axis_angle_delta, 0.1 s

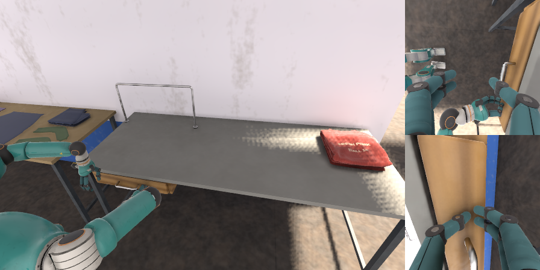R 643 -68 708, 93 0 -37, -37 -1 -93, 5, tips 0 -12 146, 12 10 146, -12 10 146. L 497 135 873, 0 1 -100, 100 1 0, 59, tips 0 39 145, 12 -37 146, -12 -37 147. Base. Camera -128 -669 1683, 80 23 -55, 24 -97 -6

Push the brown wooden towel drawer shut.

right position: 0.6 -0.1 -0.1; rotation: 0.08 0.90 -0.44 0.2; gripper: 0.7; thumb: 0.0 -0.2 0.1; index: 0.0 0.0 0.0; middle: 0.0 0.1 0.0
left position: 0.0 0.0 0.0; gripper: 6.0; thumb: 0.0 0.0 0.0; index: 0.0 0.0 0.0; middle: 0.0 0.0 0.0
